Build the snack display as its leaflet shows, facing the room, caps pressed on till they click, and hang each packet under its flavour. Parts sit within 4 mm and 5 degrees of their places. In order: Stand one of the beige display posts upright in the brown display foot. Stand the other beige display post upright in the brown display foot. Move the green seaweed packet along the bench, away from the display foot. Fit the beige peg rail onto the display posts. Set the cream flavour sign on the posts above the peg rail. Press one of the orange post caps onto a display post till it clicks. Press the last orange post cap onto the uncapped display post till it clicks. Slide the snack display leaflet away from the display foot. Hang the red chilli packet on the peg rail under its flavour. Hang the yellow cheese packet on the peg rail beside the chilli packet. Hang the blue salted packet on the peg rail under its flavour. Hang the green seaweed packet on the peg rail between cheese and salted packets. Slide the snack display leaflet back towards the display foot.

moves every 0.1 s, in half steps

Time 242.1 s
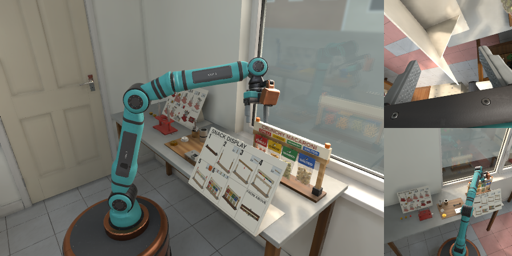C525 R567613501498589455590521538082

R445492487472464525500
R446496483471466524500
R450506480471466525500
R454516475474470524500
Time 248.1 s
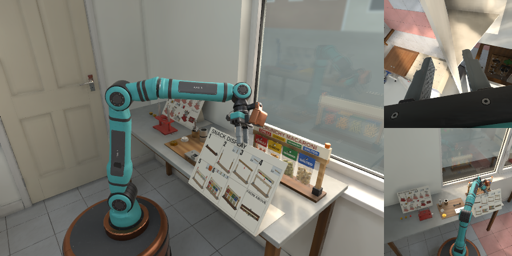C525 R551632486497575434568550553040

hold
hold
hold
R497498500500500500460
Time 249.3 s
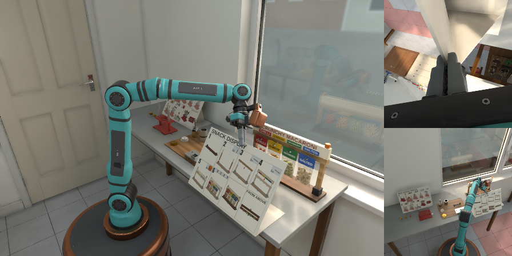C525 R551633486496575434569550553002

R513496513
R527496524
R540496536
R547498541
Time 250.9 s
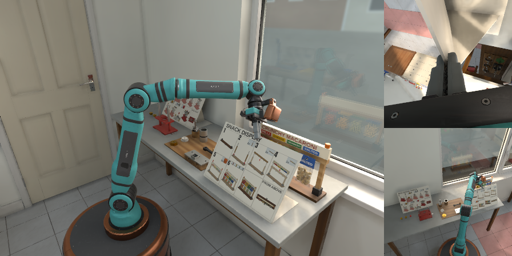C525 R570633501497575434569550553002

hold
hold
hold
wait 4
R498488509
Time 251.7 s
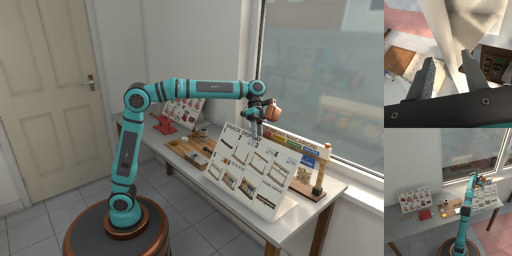C525 R570633501496575434568550553037

R499468524
R499452534504496501500
R498446532513486503500
R498450519522476505500
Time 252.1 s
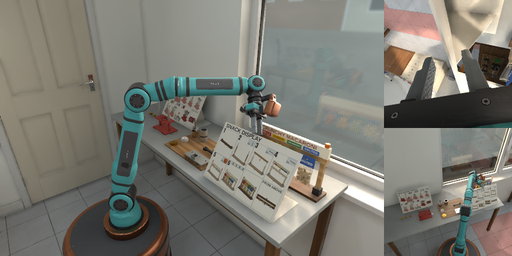C525 R570627505497577436567549556037

R498458509529468503500
R500464500531462499500
R502470496530458494500
R502472493528456490500
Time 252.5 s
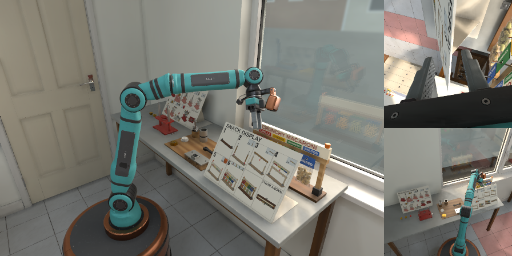C525 R570622505508586449554539574037

R504474495523454488500
R505476492520452487500
R505478493518450488500
R507480490516450488500
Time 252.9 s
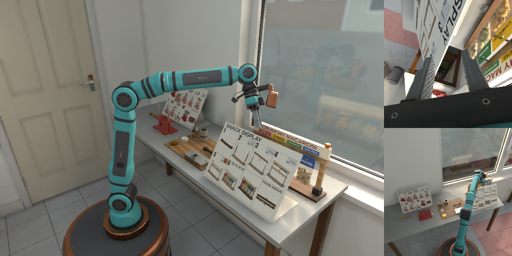C525 R572618504524590464535527590037

R507480491517450489500
R507480489516450491500
R508480490515450492500
R506480489513448494500
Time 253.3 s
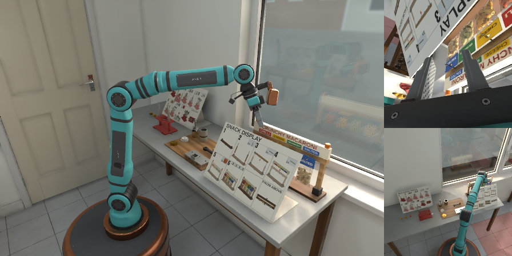C525 R573616502536591481510517598037

R507480487512448497500
R508480486512448498500
R509480484512448499500
R508480481514448500500
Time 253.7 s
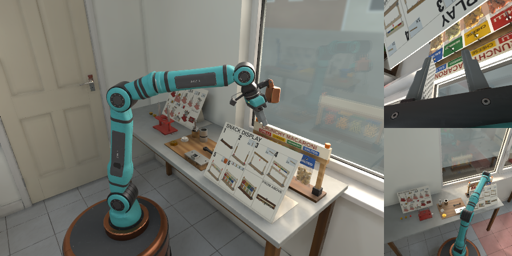C525 R575613500540592498482511598037

R508478479514448501500
R511480476515450500500
R512478472515450499500
R513478469515454495500
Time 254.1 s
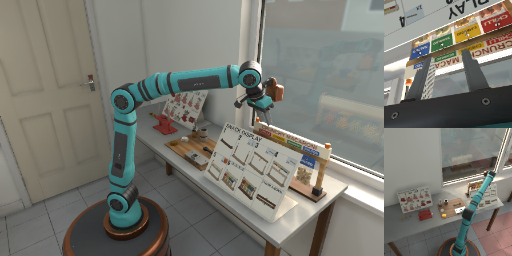C525 R577610496538591516455504589037

R517482466514462494500
R515486471509472493500
R509492482
hold
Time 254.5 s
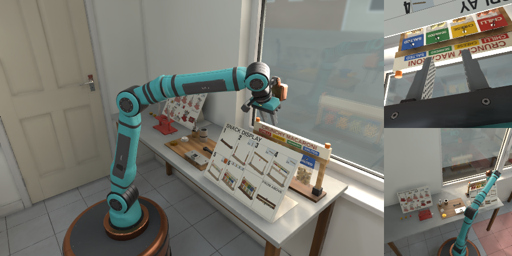C525 R579608491537589528440500580037

R498496499501498498500
hold
hold
hold
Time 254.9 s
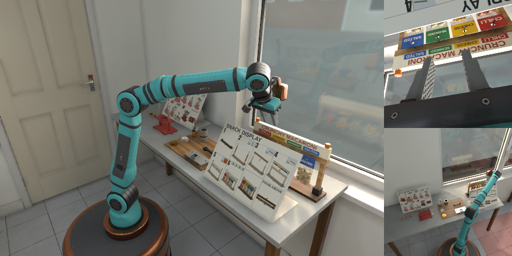C525 R580608491537588528439500579037

R498498503500500500540
R496498502500500500540
R496496502500500500532
R497496500
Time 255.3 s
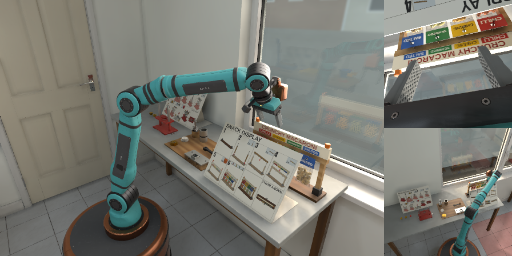C525 R579608491537588529439500579080

hold
hold
hold
hold
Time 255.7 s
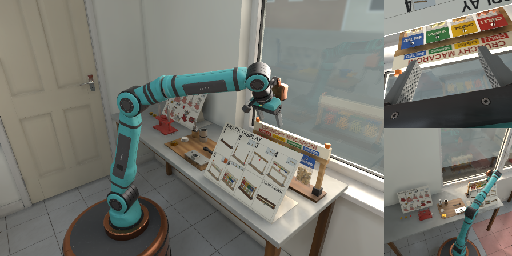C525 R580608491537588529439500579080

hold
hold
hold
hold
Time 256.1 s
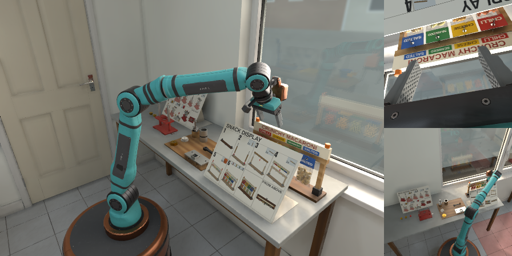C525 R580608491537588529439500579080

done
